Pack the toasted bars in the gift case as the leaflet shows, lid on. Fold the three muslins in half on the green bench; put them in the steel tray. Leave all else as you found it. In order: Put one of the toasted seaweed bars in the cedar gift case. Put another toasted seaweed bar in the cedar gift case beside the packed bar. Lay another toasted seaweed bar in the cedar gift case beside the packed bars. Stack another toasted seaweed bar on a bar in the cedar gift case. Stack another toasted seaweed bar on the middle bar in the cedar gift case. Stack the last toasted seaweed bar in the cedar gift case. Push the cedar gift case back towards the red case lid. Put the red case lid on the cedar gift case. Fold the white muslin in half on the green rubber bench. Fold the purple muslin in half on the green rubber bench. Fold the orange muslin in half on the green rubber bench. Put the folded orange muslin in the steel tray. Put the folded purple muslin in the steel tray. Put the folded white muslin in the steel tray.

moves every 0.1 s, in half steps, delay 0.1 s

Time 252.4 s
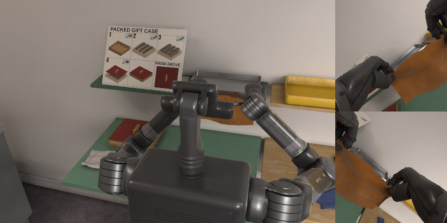C530 R580655532518578559513438578000t516543622i522556625m504555624r487552622l473554609e621681450 L534655546518579559468562428000t516454622i521441626m504445624r488447622l472445610e461688499

R500458498e488468497 L498456498e505464489
R498458500e488468497 L498458500e505466489
R498460500e488468497 L500460500e505466489
R498456498e486468498 L500456500e507464491
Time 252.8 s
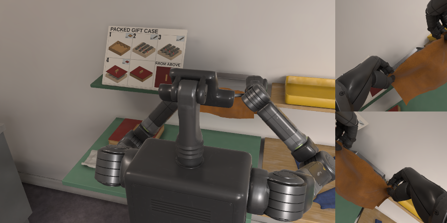C530 R580647532518578559513438578000t516543622i522556625m504555624r487552622l473554609e618674449 L534646546518579559468561428000t516454622i521441626m504445624r488447622l472445610e462681497

R500454498e486468500 L500456498e509464491
R500458498e484472500 L498458498e511468489
R500464498e484476498 L498464498e510474487
R498474498500500500500e482486498 L498474498e510482487
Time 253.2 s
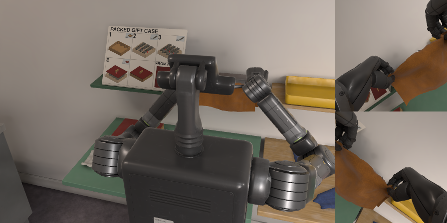C530 R580638532518579559513438578000t516543622i522556625m504555624r487552622l473554609e616668448 L535638546518579559468561428000t516454622i521441626m504445624r488447622l472445610e464674495

R498486498e484498500 L498486498e511494489
Re488504502 Le511502493
L498496498
hold
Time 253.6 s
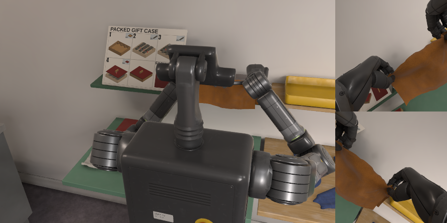C530 R580636532518579559513439578000t516543622i522556625m504555624r487552622l473554609e613667448 L534636546518579559468561428000t516454622i521441626m504445624r488447622l472445610e466672493

hold
hold
R500496502498500500500 L500496502498502502500
R503496506496500501500 L501496506496502501500
R504494515494500503500 L504494515494500503500
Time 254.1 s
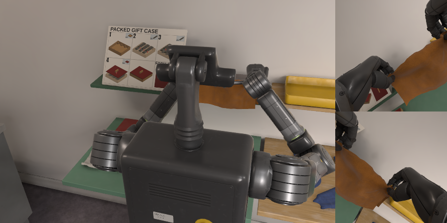C530 R580636532518579558513439578000t516543622i522556625m504555624r487552622l473554609e613667448 L535636547518579558467561428000t516454622i521441626m504445624r488447622l472445610e466672493

R505494521490500503500 L507494521492500503500
R507492527488500502500 L509492525487500504500e506464519
R508490529487500504500 L508490529487500504500e497454524
R510490532487500504500 L506490531487500504500e501454520
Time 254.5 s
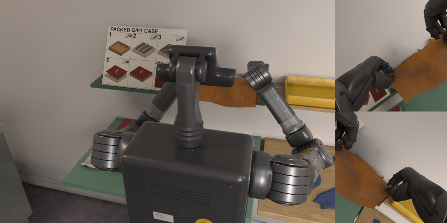C530 R581636537516584552515445583000t516543622i522556625m504555624r487552622l473554609e611663451 L536635551516584552465554424000t516454622i521441626m504445624r488447622l472445610e468668495

R508490531485500504500 L508492531485500504500e510462515
R508490531485500504500 L510492532485500504500e510458515
R510492530487500504500 L510492532485500504500e504452519
R510492532487500504500 L508490531488500502500e506456515
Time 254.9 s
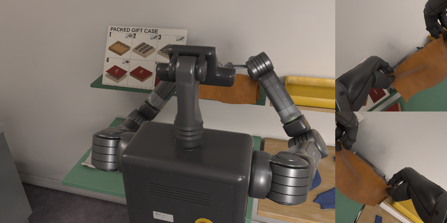C530 R583635544514589543516455588000t516543622i522556625m504555624r487552622l473554609e609657456 L538635558513589544463545419000t516454622i521441626m504445624r488447622l472445610e469659499

R508492531487500504500 L508492529488500502500e513460512
R508490531487500504500 L510490530487500504500e515456510
R508492529487500504500 L510492532487500504500e509450511
R511492528488500502500 L508492529487500504500e511456507
